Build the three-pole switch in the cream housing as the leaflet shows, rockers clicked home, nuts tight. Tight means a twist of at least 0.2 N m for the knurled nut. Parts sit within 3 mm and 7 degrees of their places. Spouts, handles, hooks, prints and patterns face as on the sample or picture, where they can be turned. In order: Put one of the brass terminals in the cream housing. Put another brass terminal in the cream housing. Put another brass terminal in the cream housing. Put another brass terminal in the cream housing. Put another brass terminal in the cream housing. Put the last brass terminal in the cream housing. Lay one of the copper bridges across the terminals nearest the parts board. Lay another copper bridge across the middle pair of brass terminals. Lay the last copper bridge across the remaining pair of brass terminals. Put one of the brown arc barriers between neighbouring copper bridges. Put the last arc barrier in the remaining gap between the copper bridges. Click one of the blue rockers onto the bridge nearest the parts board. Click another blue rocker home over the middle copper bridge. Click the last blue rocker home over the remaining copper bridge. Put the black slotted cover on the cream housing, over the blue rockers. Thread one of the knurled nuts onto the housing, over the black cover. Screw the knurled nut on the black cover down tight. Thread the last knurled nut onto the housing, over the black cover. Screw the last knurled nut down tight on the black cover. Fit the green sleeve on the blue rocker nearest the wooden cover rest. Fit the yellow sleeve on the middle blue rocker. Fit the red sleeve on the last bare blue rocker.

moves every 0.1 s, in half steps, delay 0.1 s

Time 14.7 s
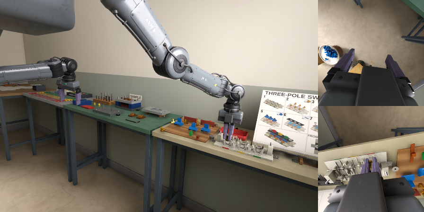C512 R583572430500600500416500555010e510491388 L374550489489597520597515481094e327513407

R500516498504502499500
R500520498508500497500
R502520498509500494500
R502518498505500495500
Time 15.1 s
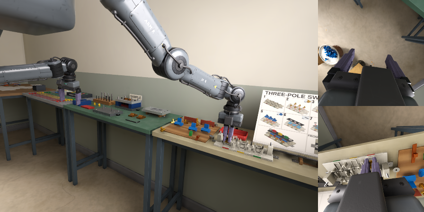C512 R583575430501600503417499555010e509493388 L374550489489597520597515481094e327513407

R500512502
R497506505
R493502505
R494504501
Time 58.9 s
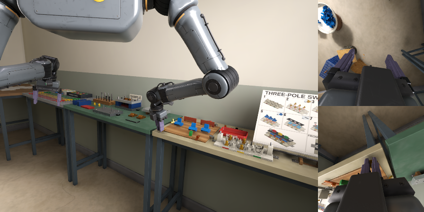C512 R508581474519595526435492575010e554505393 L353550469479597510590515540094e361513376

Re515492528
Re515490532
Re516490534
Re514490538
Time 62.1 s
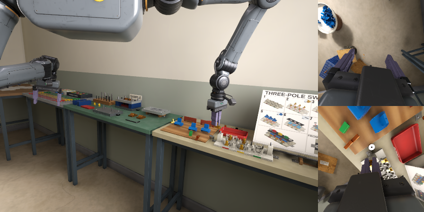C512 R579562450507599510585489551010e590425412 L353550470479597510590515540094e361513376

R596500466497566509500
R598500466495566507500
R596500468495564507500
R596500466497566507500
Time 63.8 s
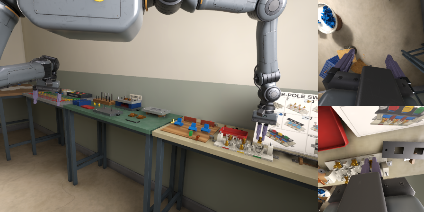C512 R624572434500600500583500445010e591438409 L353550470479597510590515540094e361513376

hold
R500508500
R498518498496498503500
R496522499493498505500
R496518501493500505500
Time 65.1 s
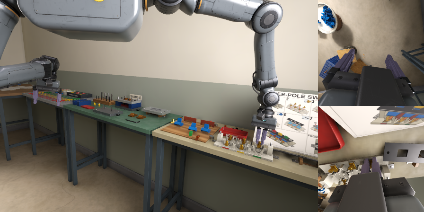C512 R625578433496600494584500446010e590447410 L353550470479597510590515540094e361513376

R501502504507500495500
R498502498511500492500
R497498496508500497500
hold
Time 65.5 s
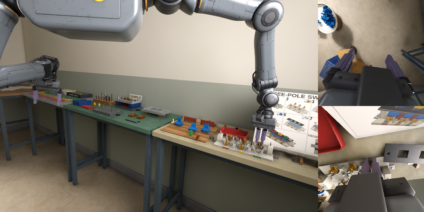C512 R625578434499600498584500446010e590445409 L353550469479597510590515540094e361513376

hold
R500500498500500500500
hold
hold
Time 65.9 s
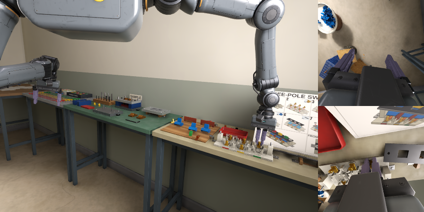C512 R625578434500600500584500446010e590444409 L353550470479597510590515540094e361513376

R498502498500500500510
hold
hold
hold
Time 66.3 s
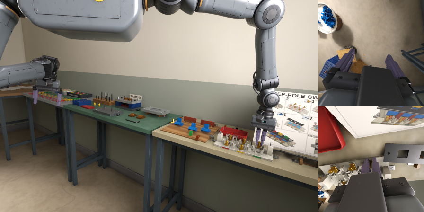C512 R625578434500600500584500446010e590444409 L353550470479597510590515540094e361513376

hold
hold
hold
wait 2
R502496500 L500496500
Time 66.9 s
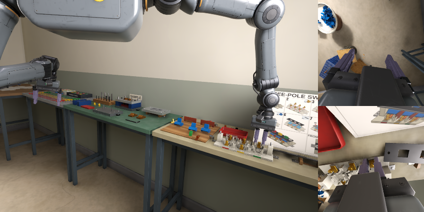C512 R624578434500600500584500446020e590444409 L353550470479597510590515540094e361513376

R502486500e500488500 L500486500e500486500
R500470500e500472500 L500470500e500468500
R500458500e500458500 L500458500e500458500
R500450500e500450500 L500450500e498458502
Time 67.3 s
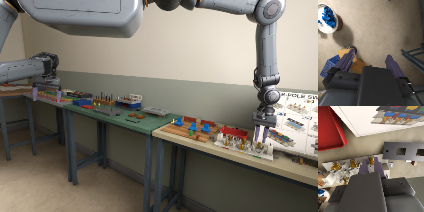C512 R624573434500600500584500446020e590441409 L353545470479597510590515540094e361510376

R500450500e500450500 L500452500e498460502
R500458500e500458500 L500458500e500460500
R498462500e500462500 L500460500e500460500
R500460500e500462500 L500460500e500460500
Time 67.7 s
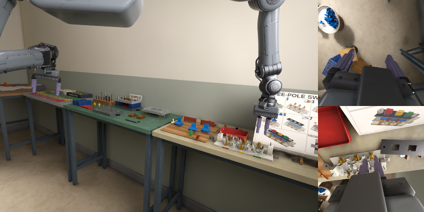C512 R624563434500600500584500446020e590430409 L353534469479597510590515540094e361501376

R500460500e500462500 L500462500e500460500
R500460500e500462500 L500462500e500460500
R500464500e500464500 L500464500e502460500
R500472500e498474500 L500472500e502460498
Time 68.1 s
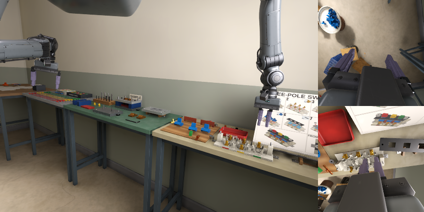C512 R624554434500600500584500446020e590421409 L352526470479597510590515540094e361492376

R500488500 L500486500e502476498
hold
hold
L500498500
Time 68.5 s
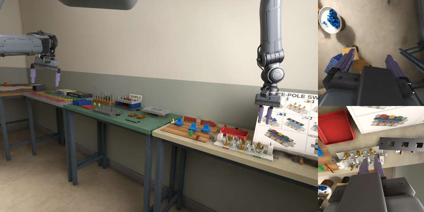C512 R624552434499600500584500446020e590418409 L352523470479597510590515540094e361486376

R500498500
hold
R504502497
R512504496
R525512492
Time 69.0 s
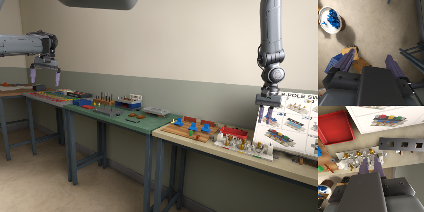C512 R625552433500600500584500446020e590418409 L353523470479597510590515540094e361486376

R542520487500498500500
R552526483500496500500
R552526483500496498500
R537520488
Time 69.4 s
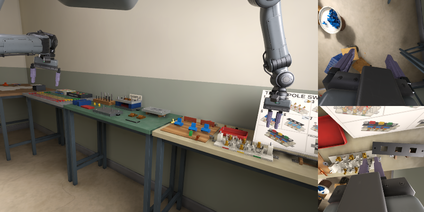C512 R635556430499600500585501447020e589427409 L353523470479597510590515540094e361486376

R519510493500498500500
R510504496
hold
hold
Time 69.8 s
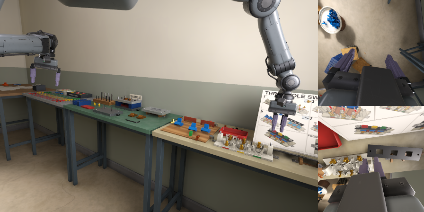C512 R639559429499600500585500448020e586434410 L353523470479597510590515540094e361486376

hold
hold
Re497502494
Re496510490
Re494516491
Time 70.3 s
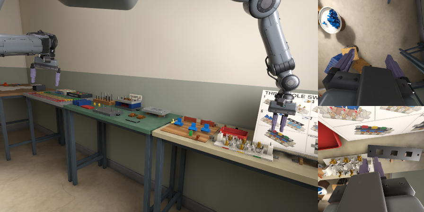C512 R639559429500600500586500448020e586435410 L353523470479597510590515540094e361486376

Re494518491
R500500500e492518491
Re493520493
Re491520495
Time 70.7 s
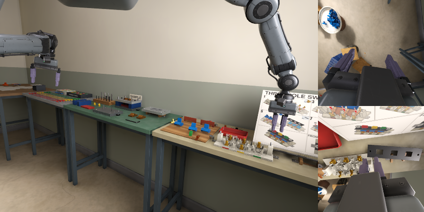C512 R639559429500600500585500448020e585438408 L353523470479597510590515540094e361486376

Re489520498 L500500500
Re490522500
R500500500e490522502
R502500500500500498500e490522504
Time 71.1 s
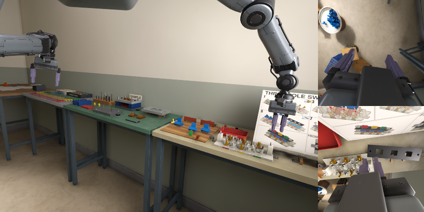C512 R639558429500600500585500448020e583443407 L353523470479597510590515540094e361486376

Re488520504
hold
Re493516507
hold
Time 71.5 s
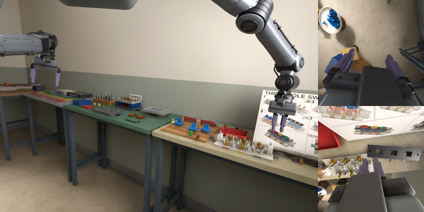C512 R639559429500600500586500448020e581447408 L352523470479597510590515540094e361486376

Re494516503
hold
Re495512497
Re495512493
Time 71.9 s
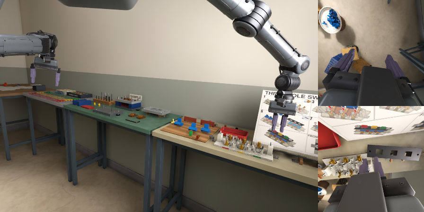C512 R639559429500600500586500448020e580450409 L353523469479597510590515540094e361486376

Re492514489
Re492514487
Re492516485
Re490520485
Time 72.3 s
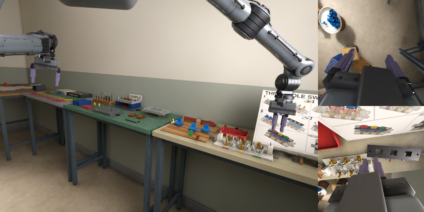C512 R639559429500600500586500448020e578453407 L352523470479597510590515540094e361486376

Re486522486
Re484522486
hold
R500500500
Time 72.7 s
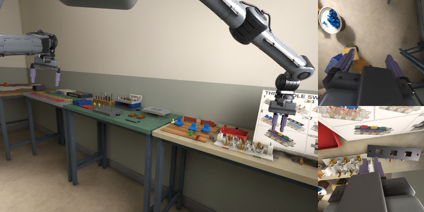C512 R639559429500600500586500448020e575457403 L352523470479597510590515540094e361486376

hold
hold
hold
Re493512497
R500500502e481526493
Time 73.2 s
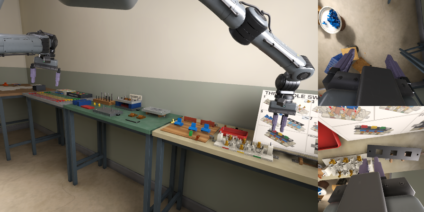C512 R639559429500600500586500448020e575458403 L353523470479597510590515540094e361486376

Re475534494
Re469538497
Re466540501
Re465538508
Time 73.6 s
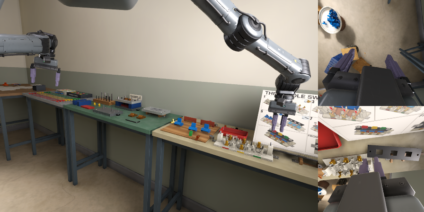C512 R639558429500600500586500448020e569464402 L353523470479597510590515540094e361486376

R500500500e465536512
Re466532516
Re466530518
R500500500e469526519
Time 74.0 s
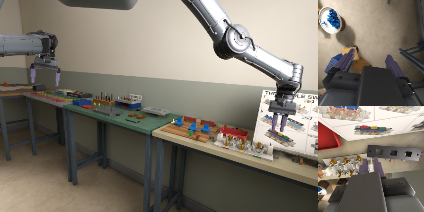C512 R639558429500600500586500448020e562472404 L353523470479597510590515540094e361486376

R500500500498500500500e473522521
Re479516520
hold
hold
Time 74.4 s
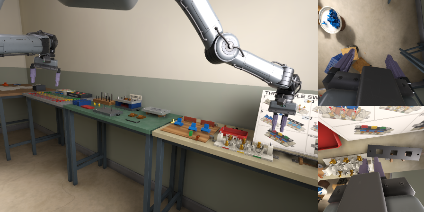C512 R639559429499600500586500448020e556477408 L353523470479597510590515540094e361487376

hold
R500500500 L500502500
Re494510501 L500508500
R500498500e490522502 L500516500e500514500
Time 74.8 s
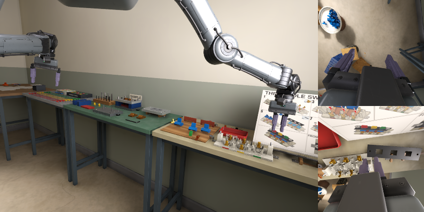C512 R639558429500600500586500448020e556477409 L352523470479597510590515540094e361487376

Re490530502 L500522500e500524500
Re492534501 L500528500e500530500
Re492540501 L500532500e500534500
Re492542503 L500534500e500536500
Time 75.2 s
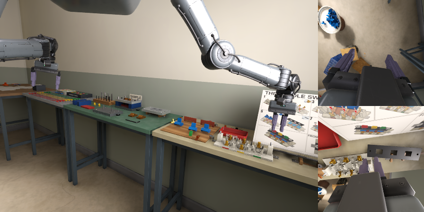C512 R639558429500600500586500448020e554483409 L353528470479597510590515540094e361491376

Re492542503 L500536500e500538500
Re495540505 L500534500e500536500
R500500500e495534505 L500532500e500532500
Re497528505 L500526500e500526500
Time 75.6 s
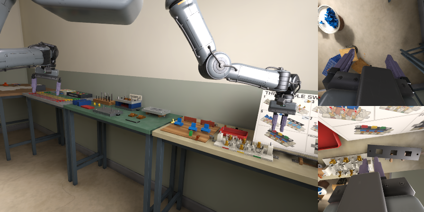C512 R639558429500600499586500448020e552493410 L353536469479597510590515540094e361500376

R500502500e499520504 L500520500e500520500
Re500512502 L500512500e500512500
hold
hold
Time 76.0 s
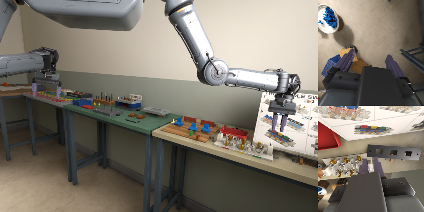C512 R639558429500600499586500448020e551497411 L353541469479597510590515540094e361504376

R495500505500502500507
R486502512
R464504530498506498500
R447504545493508497500
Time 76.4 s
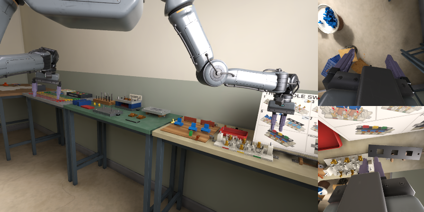C512 R637558430500600499585500448020e550498411 L353541470479597510590515540094e361504376

R432506558493508495500
R427506562493510495500
R423506565493512497500
R423504565493510497500
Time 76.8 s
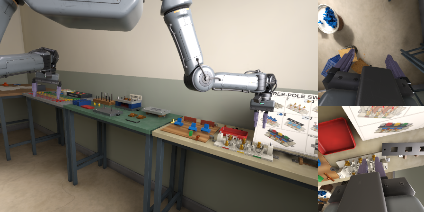C512 R623559442503600494581494442027e538504412 L352541470479597510590515540094e361504376

R425504565493510495500
R425506565495510495500
R425506565495510497500
R423506565493510497500
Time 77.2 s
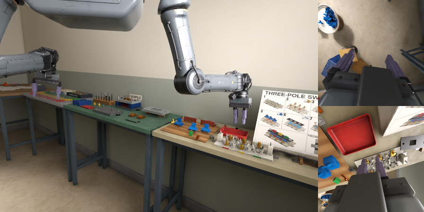C512 R606560457507599489576488436027e530507410 L352541470479597510590515540094e361504376

R425504565493510495500
R425504565495510495500
R425504565495510495500
R425504565495510495500
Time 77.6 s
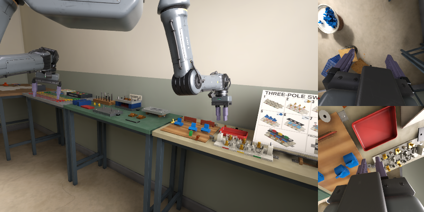C512 R589561471509598483570482431027e528508409 L353541469479597510590515540094e361504376

R425504565495510495500
R423504565495510495500
R423504565493510495500
R424504567495510495500
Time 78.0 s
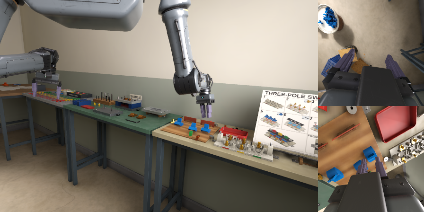C512 R572562486513597478563475426027e529507415 L353541470479597510590515540094e361504376

R426504567495510495500
R425504563495510495500
R425504565495510495500
R423506565495510495500
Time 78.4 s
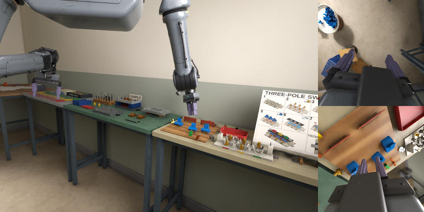C512 R555563500515595473556469423027e528505427 L353541470479597510590515540094e361504376

R424512567495508493500
R425520565495508493500
R431528560497508494500
R441534550497508494500
